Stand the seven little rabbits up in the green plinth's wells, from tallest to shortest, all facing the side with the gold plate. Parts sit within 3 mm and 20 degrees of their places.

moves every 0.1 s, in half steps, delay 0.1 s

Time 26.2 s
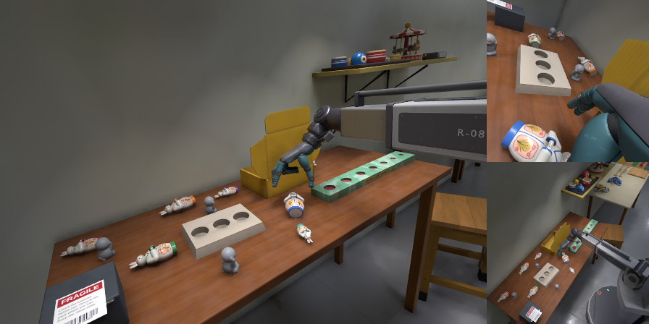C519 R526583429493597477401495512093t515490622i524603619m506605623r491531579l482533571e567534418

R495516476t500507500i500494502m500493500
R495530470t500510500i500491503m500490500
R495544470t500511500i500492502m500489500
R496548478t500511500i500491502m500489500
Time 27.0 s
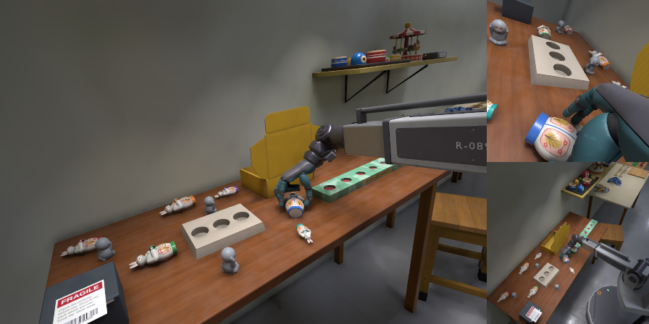C519 R525596422492597477401495512058t515511622i524585623m506583623r491531579l482533571e566544411

R498502501t500494500i500495500m500495500
Rt500495500i500499500m500499500
Rt500505499i499498500m500498499r500499498l501500499
Rt500515498i499492499m500492498r500499496l501499496
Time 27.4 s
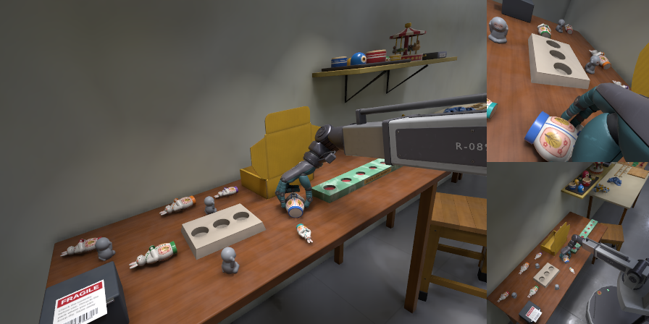C519 R525596422493597477401495512055t515508622i524579623m506577623r491531579l482533571e566545411

Rt501520497i499489499m500489497l502499496
Rt501516498r500499496l502499496
Rt501517497i499487499m500488497r500499496l502500496
R500498500r500499496l501499496
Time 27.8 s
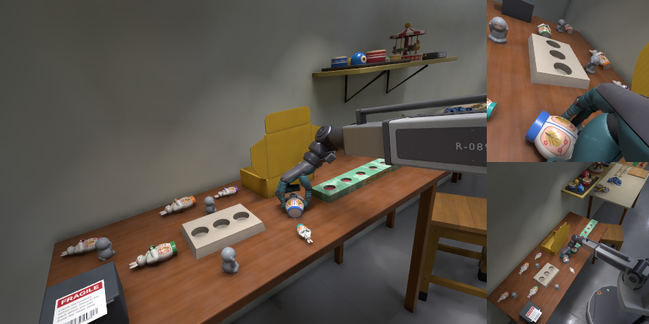C519 R525596422493597477401495512049t516513622i524578623m506576623r491530575l483531566e566545411

R501488502t500518497r500499496l501499496
R501478502496504501500r500499496l500499496
R501476502487514501500
R501478502479524502500t501519496i499489499m499491498r500499496l500500497
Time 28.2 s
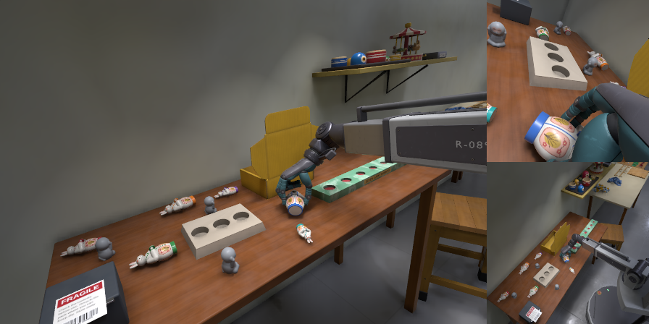C519 R525593422492597475401495514048t515512623i524576623m506574623r492529570l483530561e566543411

R503478503468534502500r500499496
R506476504462542502500
R509476505458546503500m500490497r500500496l500501498
R510478505458546503500
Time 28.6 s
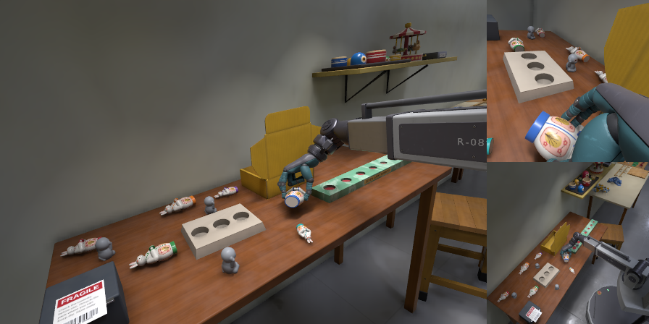C519 R526588422481588457409501541048t515512623i523577623m506575623r492528567l483530558e570542412

R510480505456544502500
R510480505456544502500
R511482506456544502500r500501498
R511484506456542502500
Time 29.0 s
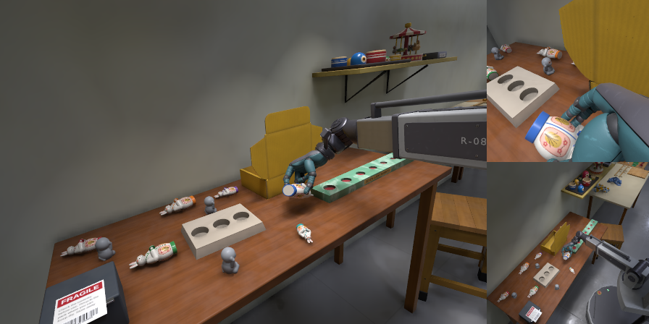C519 R528583422462570440427517566048t515512623i523577623m506575623r492528565l483531556e576542412

R511486506454542503500
R511488506454542503500
R514490508454540503500
R514490508452540504500
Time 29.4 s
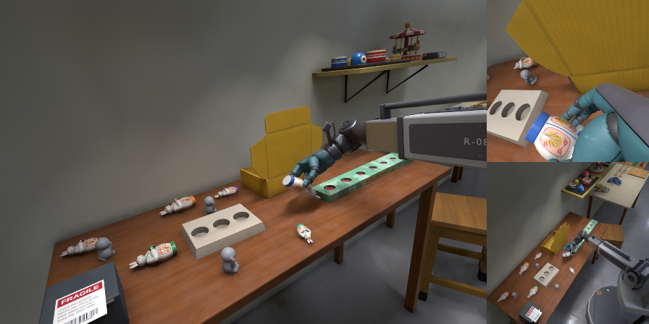C519 R530580423440548435449540576048t515513623i524577623m506575623r492529564l483531556e581543411

R512492508452538504500
R514494509452538504500
R514496509450538505500
R514496509450538505500
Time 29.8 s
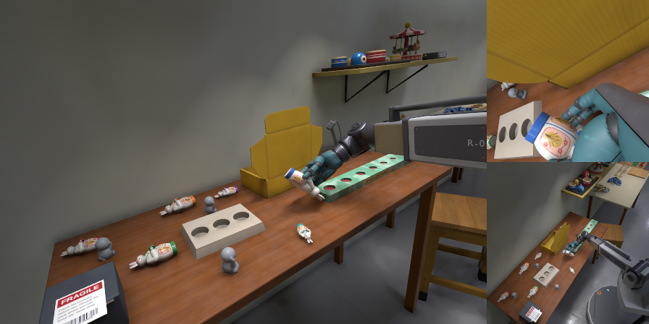C519 R532578425421523443469565569048t515513623i524577623m506575623r492529564l483531556e587545409

R514498509450536505500
R516498509449536507500
R516496509449534507500
R517496510450534509500
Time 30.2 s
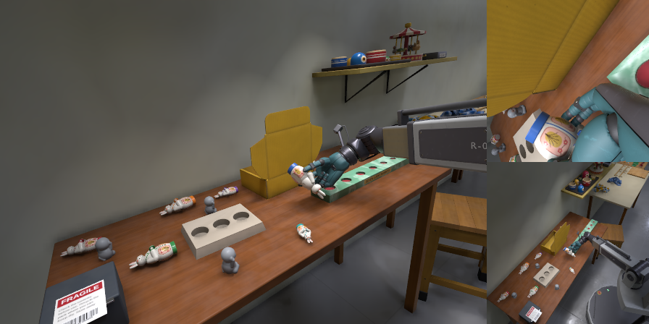C519 R535576428407501462481586547048t515513622i524577623m506576623r492529564l483531556e591547407

R517498510448534510500
R517496510448532510500
R517496510448530510500
R519498510446530510500
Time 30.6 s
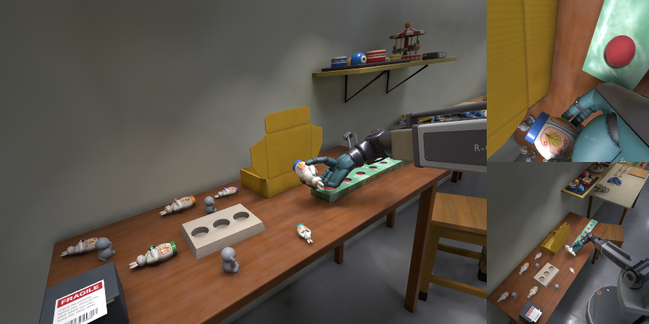C519 R539575431402484489483597515048t515513622i524578623m506576623r492529564l483531556e596550404

R521500509447532512500
R521502509447530512500
R523502508447528512500
R523500508448528514500
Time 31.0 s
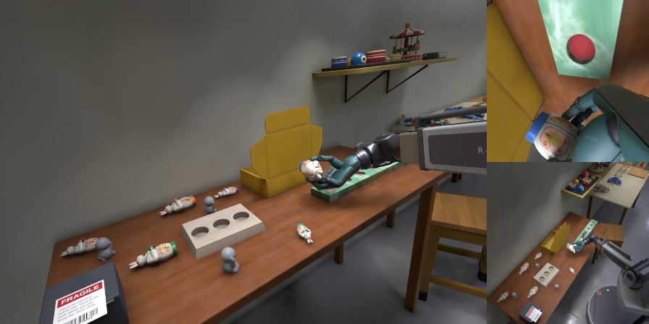C519 R544575434405478520474595481048t516513622i524578623m506576623r492529564l483531556e600552402

R523502508448528514500
R523504508446528515500
R524504508446528517500
R524504508446528517500
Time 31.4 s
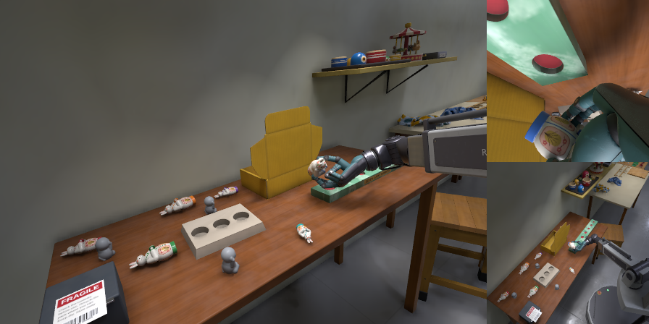C519 R550576436414481548457577453048t516513622i524578623m506575623r492529564l483531556e604553399

R524504508447526519500
R524506508447526519500
R524508508448526520500
R522508506448524520500
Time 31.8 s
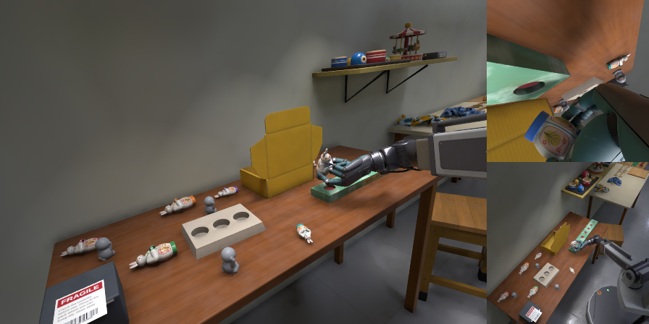C519 R556577439428494569437548439048t517513623i524578623m506575623r492529564l483531556e608555396

R519508505448524520500
R517508506450524520500
R512508504458520519500
R505506502469514514500
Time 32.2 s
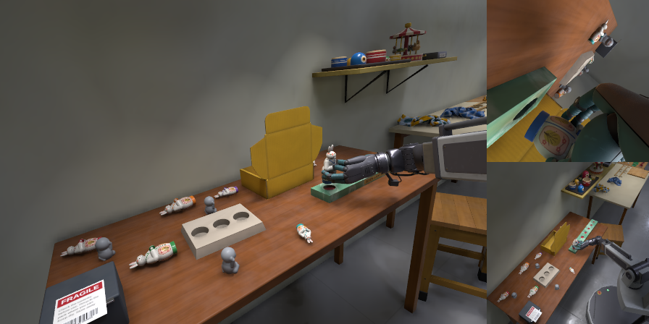C519 R561580440441513580421514440048t517513623i524578623m506575623r492529564l483531556e611557394

R501504502483508507500
hold
R498500501500500500500
Rt498518496m499490498l501500501
hold
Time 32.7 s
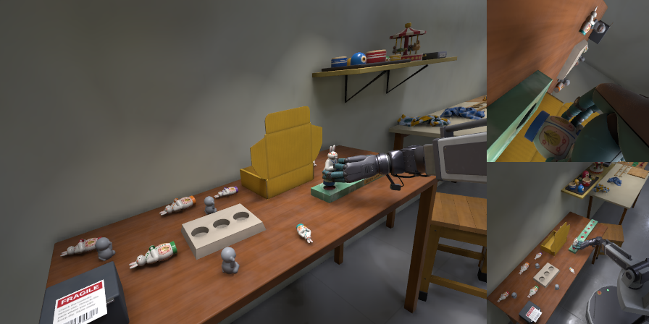C519 R561581441444519581418504443048t517513623i524578623m506575623r492529564l483531556e611558393

hold
hold
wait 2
R496500501499500496500
R494504500495500493500
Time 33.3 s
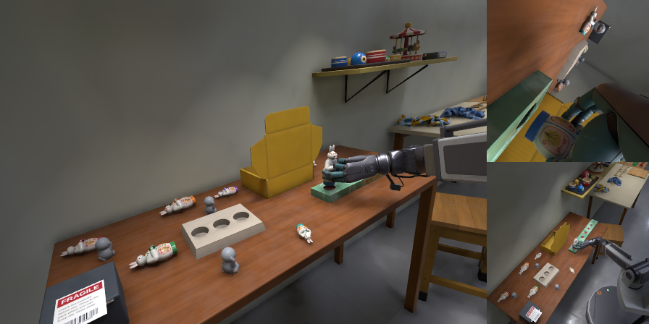C519 R561581441444519581418504443048t517513623i524578623m506575623r492529564l483531556e611558393

R493508498494500491500t497518496i500488498
R494508500494502490500
R496508500
R498510501499500496500
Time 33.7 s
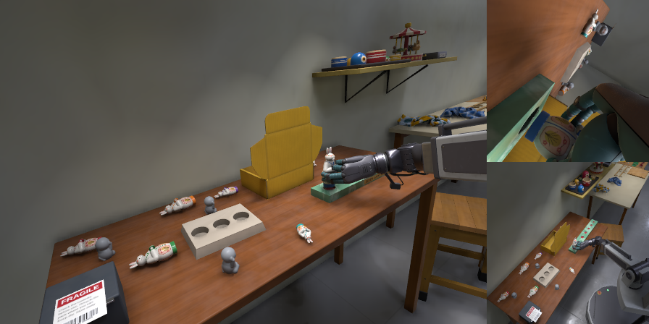C519 R560583441446525580418507443048t516513622i524577623m506575623r492529564l483531556e609556393

R498512501
R498510501
R498510501
R500510500
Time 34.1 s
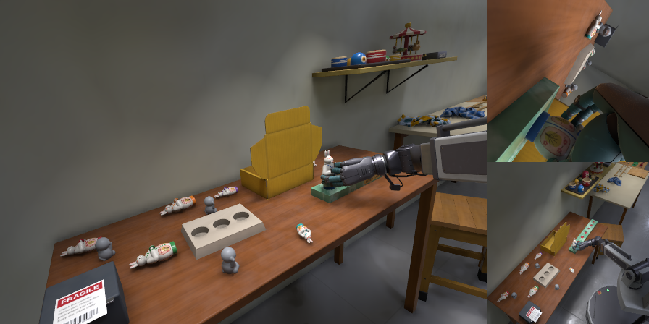C519 R560585440446526580418508443048t516513622i525577623m506575623r492529564l483531556e609557393

R500508500
R498504501
hold
hold
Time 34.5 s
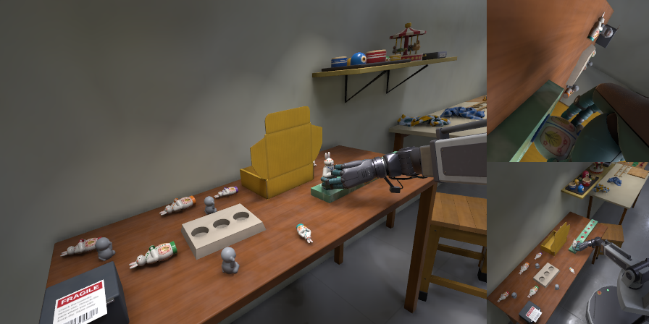C519 R560587440446526580418507443048t516513622i525577623m506575623r492529564l483531556e609559394

R500500500t499515497i499490499m500491498
Rt499506499i500496500m500496499
R498500501t500499500i500501500m500501500r500500501l501500500
Rr500500501l500500501
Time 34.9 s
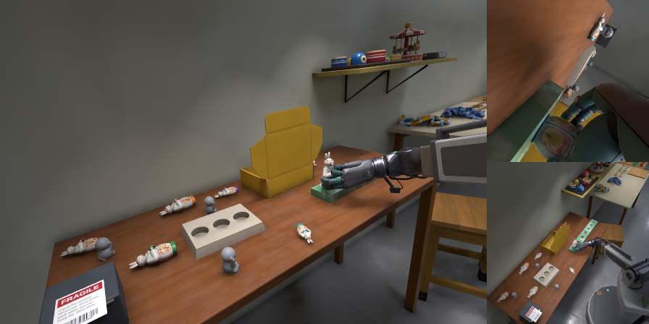C519 R560587440446526580418507443049t516513623i524578623m506575623r492529564l483531556e609559394

Rt500499500i500501500m500501500r500500499l499500500
Rm500501500r500500499l499500500
Rt499498500i500502500m500503500l500500499
Rt499495499i500506500m500507500r500500503l501500502
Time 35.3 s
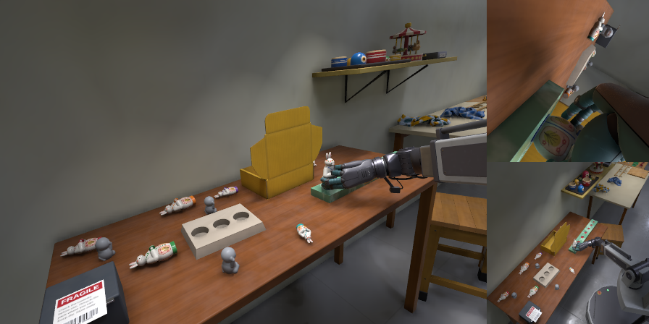C519 R560587440446526580418507443052t517511623i525579623m506577623r492529564l482531556e609559394

Rt498492499i500508500m500511500r499501505l501499506
Rt499496499i499507500r499501505l500500510
Rt499500500l500499508
Rt500503500r500501503l500501508
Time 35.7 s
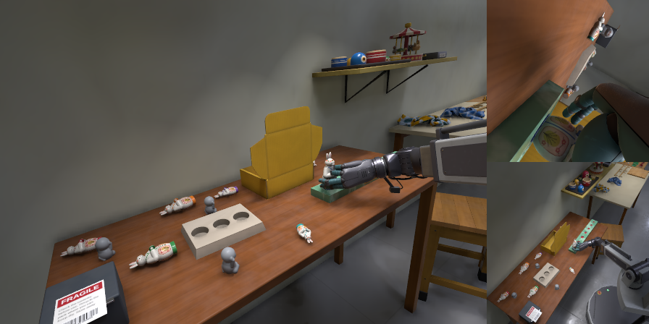C519 R560587440446526580418508443068t515504622i524587623m506587623r492530569l483531561e609559394

Rr500501503
R503498492r500501503l500502505
R512496480r500501503l500502504
R516494476l500501502
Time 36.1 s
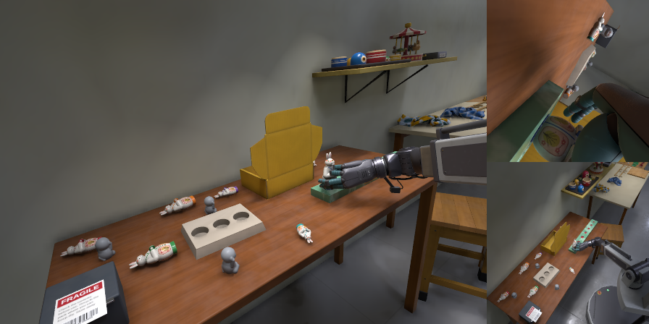C519 R561587440446526580418508443066t515507622i524588623m506588623r492531575l482531568e609559393

R515494477r500500502l500501502
R507498484
R502500495
hold
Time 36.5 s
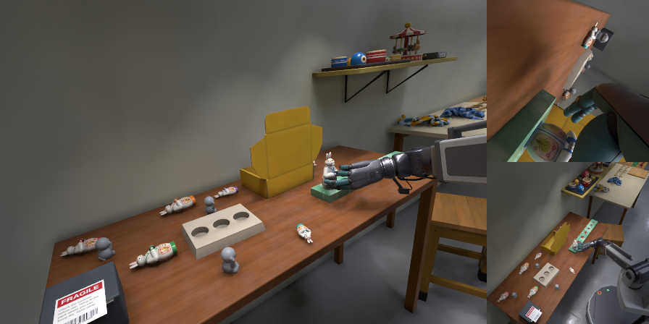C519 R564586435446526580418508443066t515507622i524588623m506588623r492532577l481532570e612558388

hold
R506490498510492494500t500499500i500501500m500501500
R513478495523486487500t500495500i500504499m500504499
R515468494535478480500t500492500i500507499m500508500
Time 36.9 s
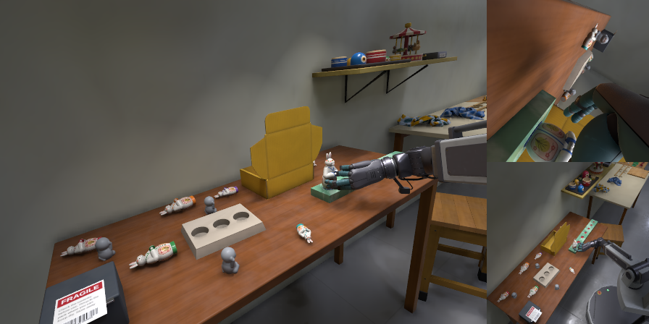C519 R564585435445525580420511441067t515507622i524589623m506589623r492532578l481532570e613557388

R512460493544470476500t500490500i500510498m500510500
R505458491547468473500t500489500i500510497m500511500
R497458493547466473500m500508500
R484462493547466473500
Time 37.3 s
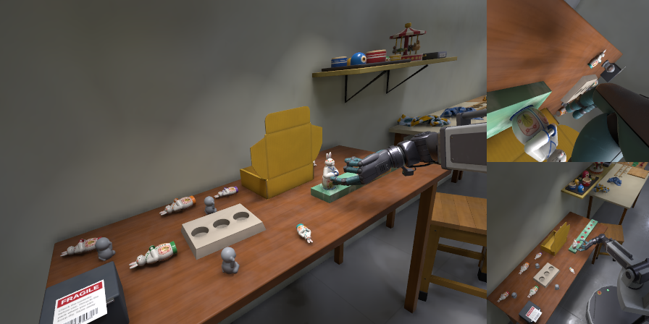C519 R567576433433511573437542435087t515496622i524598621m506599623r492532578l481532570e615548389

R476468494545466472500
R467476493544466470500
R459482495544466470500
R452490497544466470500
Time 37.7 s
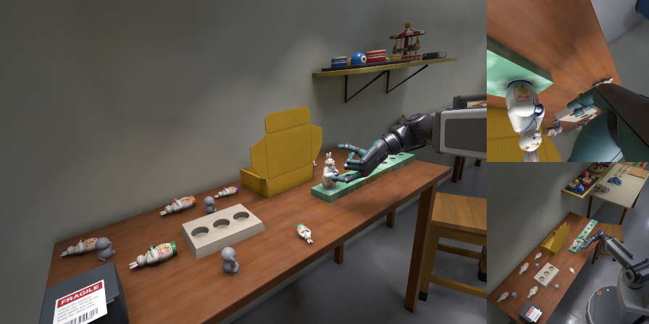C519 R562569430417505556466574442093t515492622i524602620m506603623r492532578l481532570e611539392

R450494498542466471500
R459498499535472475500
R468500500527480481500
R481500501513490489500
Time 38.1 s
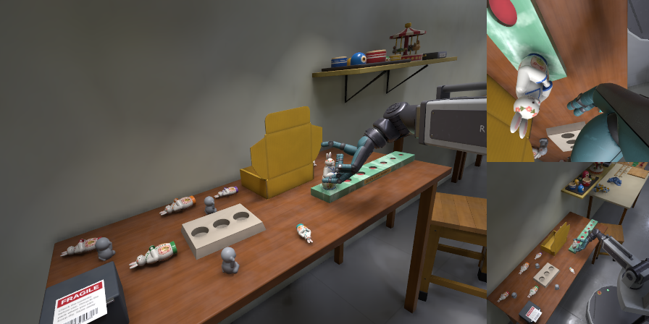C519 R552568429407509536495593464093t515492622i524602620m506603623r492532578l481532570e601533393

R494500500503496497500
R498500501500500500500
hold
hold
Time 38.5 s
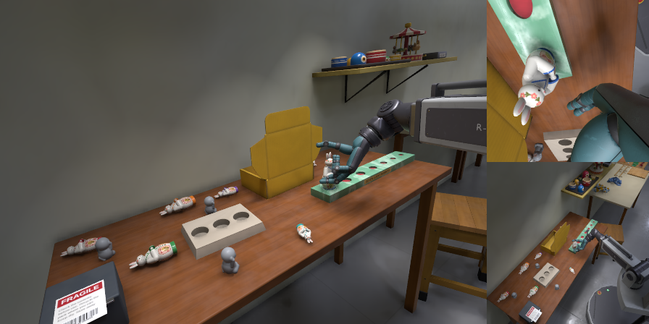C519 R550568429406512532501595470093t515492622i524602620m506603623r492532578l481532570e598531393

B504505500
B512514500
B521523500
B529532500
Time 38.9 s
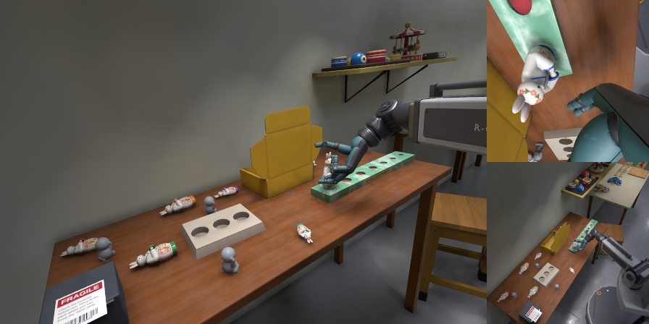C519 R547567428406511533501595469093t515492622i524602620m506603623r492532578l481532570e595532392

B534539500
B539544500
R500500500 B542547499
B543548499
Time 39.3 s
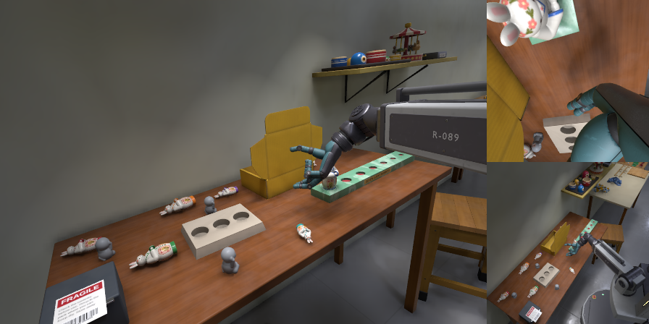C519 R526568424406512533501595469093t515492622i524602620m506603623r492532578l481532570e574532388

B541547500
B539544500
B534539500
B528531500
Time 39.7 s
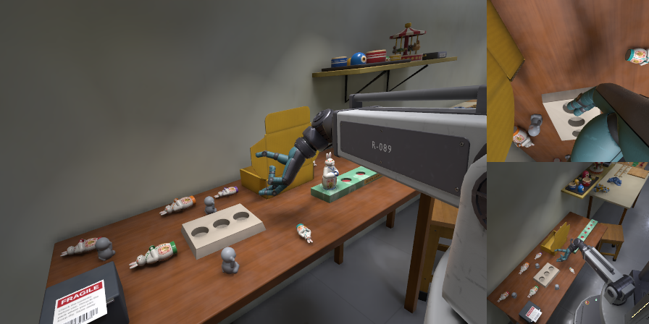C519 R499568419406512533501595469093t515492622i524602620m506603623r492532578l481532570e548532384

B520523500
B512514499
hold
hold
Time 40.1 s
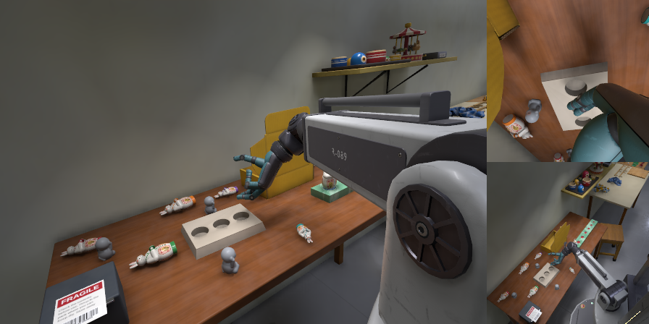C519 R486568417406512533501595469093t515492622i524602620m506603623r492532578l481532570e534532381

hold
hold
hold
R488502503510492492500
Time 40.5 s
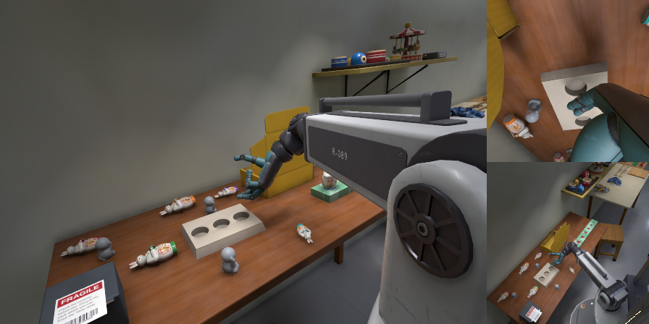C519 R486568417406512533501595469093t515492622i524602620m506603623r492532578l481532570e534532381

R477502507520484486500
R466504513530476478500
R462508517537470473500
R461510522540466469500
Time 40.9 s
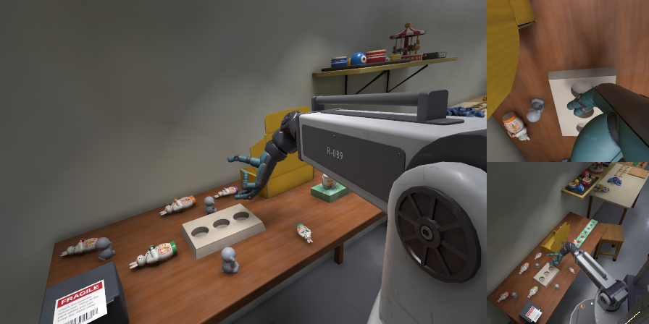C519 R482568418405517524513598483093t515492622i524602620m506603623r492532578l481532570e529530382

R461512526540464469500
R460512531538464470500
R463514532537464468500
R464518534537462468500
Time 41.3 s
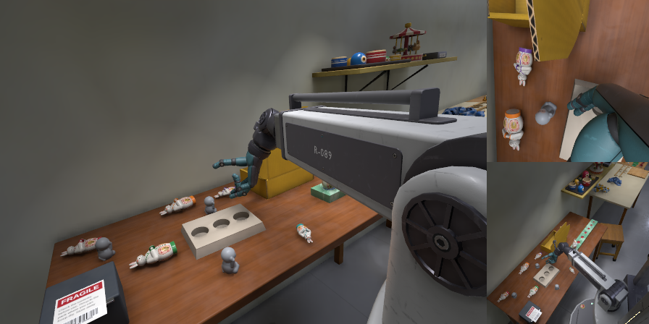C519 R474571422406534506534592518093t515492622i524602620m506603623r492532578l481532570e518528387

R464518534535460469500
R464518534533460470500
R463518532533460470500
R462518530531460469500
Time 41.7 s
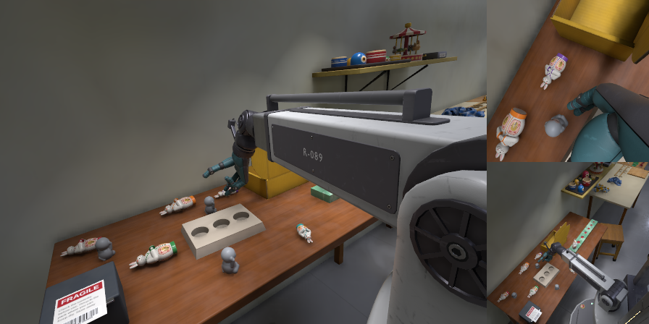C519 R467576429417555491543574552093t515492622i524602620m506603623r492532578l481532570e506528392

R460518529531458469500
R458516525528456467500
R457514521528456467500
R455512518526458468500
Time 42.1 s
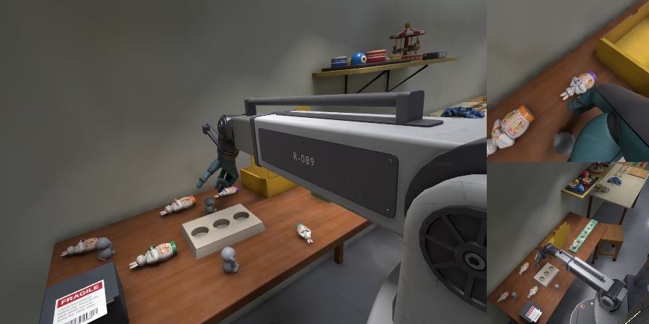C519 R459580434437576482536549580093t515492622i524602620m506604623r492532578l481532570e494529397

R455510518525458466500
R455508516525456464500
R454506514523454465500
R455506511521456466500
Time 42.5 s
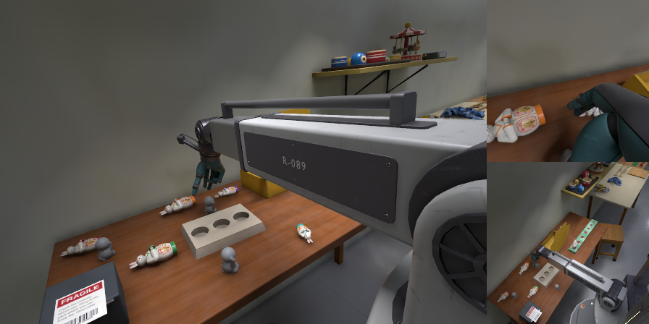C519 R451583438465592481516525595093t515492622i524602620m506604623r492532578l481532570e480529399

R455506511520456464500
R457504511522456463500
R459502510520456464500
R460502507520456464500
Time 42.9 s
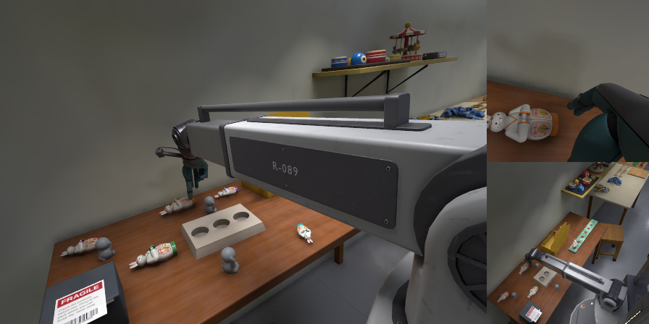C519 R442584441496599490487509599093t515492622i524602620m506603623r492532578l481532570e466530399

R462502506520456462500
R465502505518456463500
R470502505518458463500
R478502504515466468500
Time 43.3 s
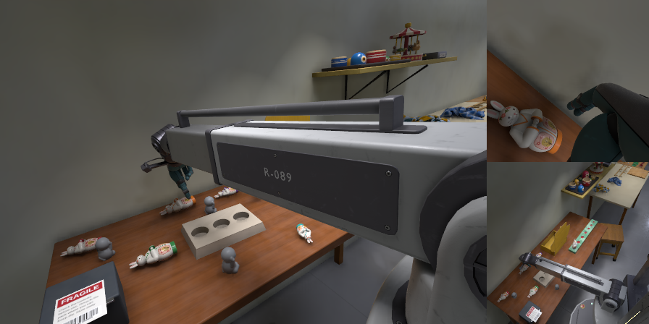C519 R435584443524597508457503590093t515492622i524602620m506603623r492532578l481532570e454532396

R486500501510474477500
R494500500506486487500
R498500501
hold
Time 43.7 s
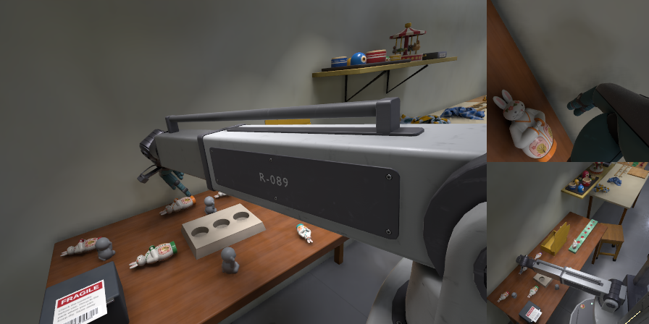C519 R432584444539589522440506580093t515492622i524602620m506603623r492532578l481532570e449534394

hold
hold
R498506501t500502500i500499501m500499500
R497516499t500505500i500495501m500496500
R497530499t500509500i500492502m500492500
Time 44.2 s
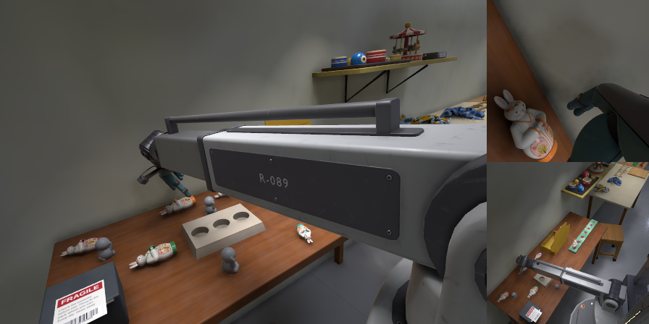C519 R432585444539589522440506580093t515493622i524601620m506603623r492532578l481532570e449534394

R497540499t500510500i500490503m500490500
R498546501t500511500i500494502m500489500
R498540501t500511500i500493501m500489500
R500528500t500510500i500492501m500489500
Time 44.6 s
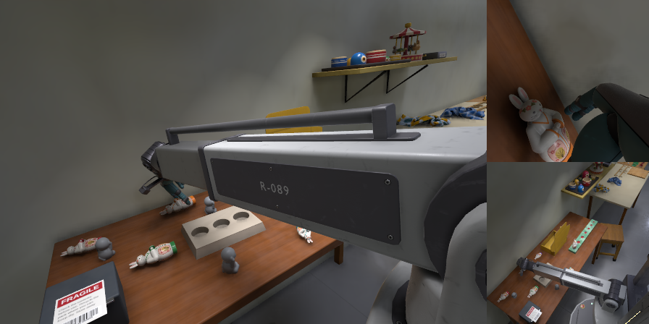C519 R432594443539589523441506580072t515504622i524591622m506591623r492532578l481532570e448541394

R500516500t500508500i500490501m500489500
Rt500506500i500489500m500489500
R498502501t500505500i500490500m500489500
Rt500495500m500494499
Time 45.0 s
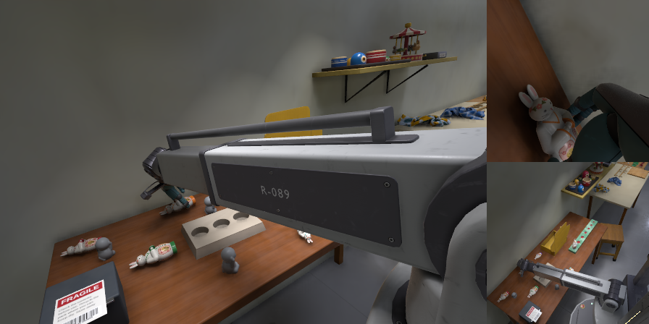C519 R432597443539589522441506580050t515514622i524580623m506578623r492532578l481532570e448544394

Rt500498500i500503500m500498499l501500500
Rt501508499i500503500m500497499r500499498l501500498
Rt501516498i499498500m500493498r500499496l502499496
Rt501516497i499494499m500491497
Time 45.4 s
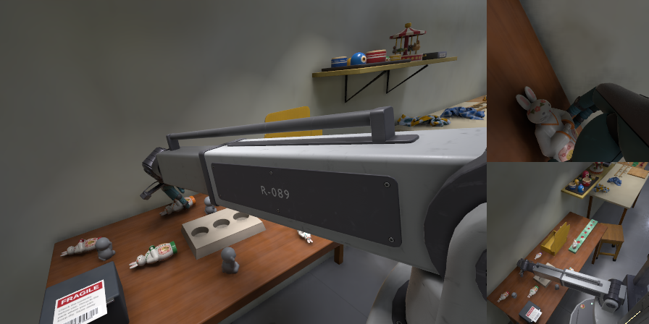C519 R431597443539589522441506580049t515513622i524579623m506575623r492531577l482532569e448544394

Rt501516497i499491499m499486497r500499496l502499496
R501498502t501518497i500490499m499483496r500499496l502500496
R503488501501500502500i500492499r500499496l501499496
R507476502501500504500t500519496i500494499m500485496r500499496l501499496
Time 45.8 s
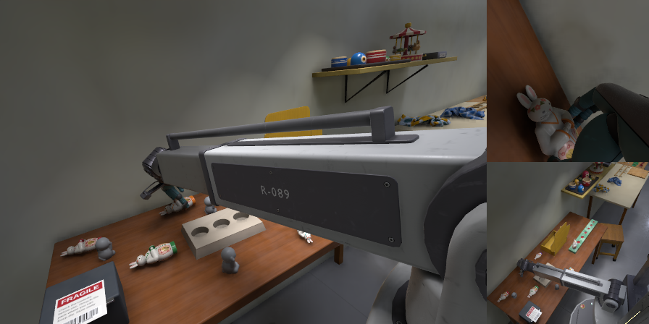C519 R432596443539590522441506580045t516514622i523574623m506574623r492530573l483531564e448544394

R528464506503504512500i500496500r500499496l501499496
R553454514504510520500r500499496
R583450525503516525500r500499496l500500498
R600448536503520525500r500499496l500501498
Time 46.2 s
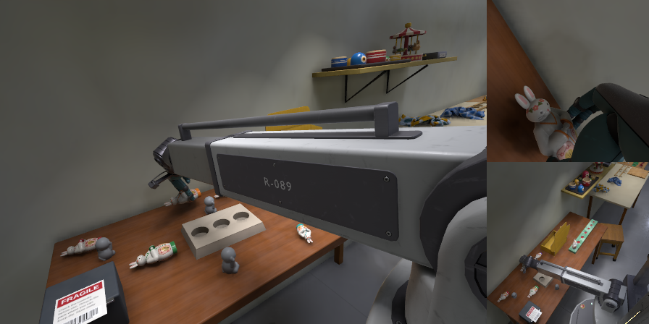C519 R439589445530593523444498583045t516514622i524574623m507573623r492529568l484530559e456539394

R606448546504522522500
R606450551503526518500
R604450558501530514500t498520496r499500497l500500499
R601452566498532512500
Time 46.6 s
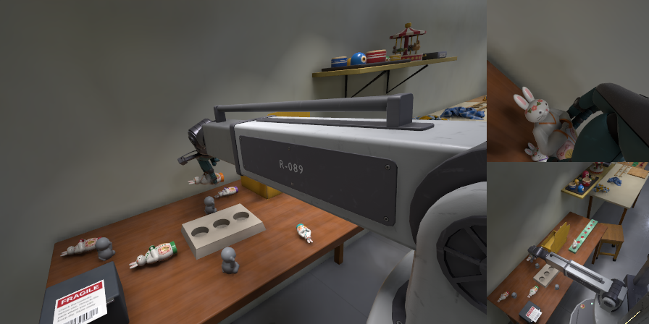C519 R462578455518596520461488591045t516514622i524575623m507573623r492528566l483531557e477531399

R597454571495532510500
R595454577494534507500
R593452577491534506500
R593452577490532508500
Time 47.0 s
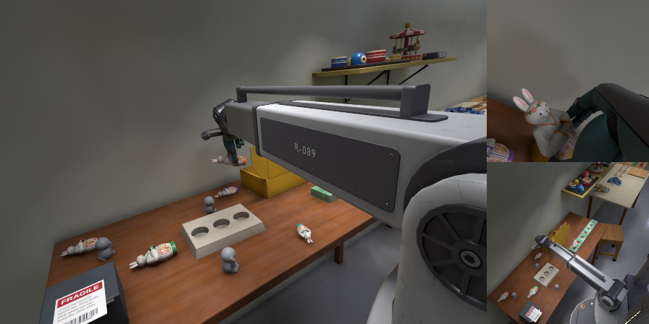C519 R483568471515598512485490598045t514514622i524574623m507574623r492528564l483531556e491522412

R596454574491530510500
R601458570494528511500
R605464564494524513500
R610470562496520517500
